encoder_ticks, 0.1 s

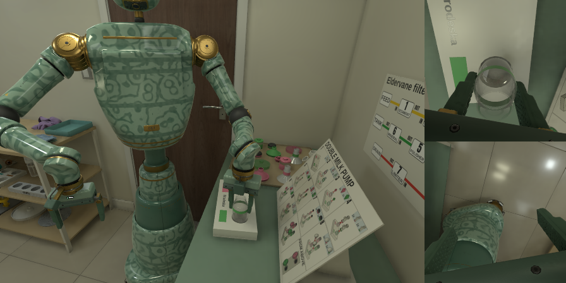R joints 37 46 -70 101 77 -91 80, 362 -243 864, 0 0 -100, 0 -100 0, 110. L joints 27 24 -29 82 70 -115 24, 456 257 881, 1 -1 -100, 60 80 0, 51. Torso joints 464. Base. Camera 976 12 1366, -88 25 -40, 27 96 0
2473,2577,1257,3203,2924,1012,2959,110,2361,2324,1713,2985,2849,743,2323,51,464,0,0,2048

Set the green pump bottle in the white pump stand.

2473,2577,1257,3202,2925,1012,2958,110,2358,2320,1709,2965,2826,776,2301,41,464,0,0,2048
